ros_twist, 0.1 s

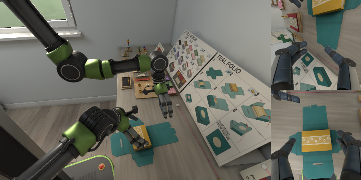R 400 -43 866, 60 -9 -79, -10 -99 4, 113, tips 0 -66 145, 12 64 147, -12 64 146. L 537 -22 890, -8 -74 -67, 20 64 -74, 47, tips 0 33 145, 12 -31 146, -12 -31 146. Base. Camera 295 -342 1346, 24 74 -63, 94 -33 -3

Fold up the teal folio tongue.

right_twist: {linear: {x: 0.077, y: -0.044, z: 0.016}, angular: {x: -0.23, y: -0.09, z: 0.44}}
right_gripper: {position: 0.107}
right_thumb: {thumb_x: 0.000, thumb_y: 0.027, thumb_z: 0.006}
right_index: {index_x: 0.000, index_y: 0.000, index_z: 0.000}
right_middle: {middle_x: 0.000, middle_y: -0.012, middle_z: 0.006}
left_twist: {linear: {x: 0.096, y: -0.142, z: -0.113}, angular: {x: 0.00, y: 0.00, z: 0.00}}
left_gripper: {position: 0.047}
left_thumb: {thumb_x: 0.000, thumb_y: 0.000, thumb_z: 0.000}
left_index: {index_x: 0.000, index_y: 0.000, index_z: 0.000}
left_middle: {middle_x: 0.000, middle_y: 0.000, middle_z: 0.000}
cmd_vel: {linear: {x: 0.000, y: 0.000}, angular: {z: 0.00}}
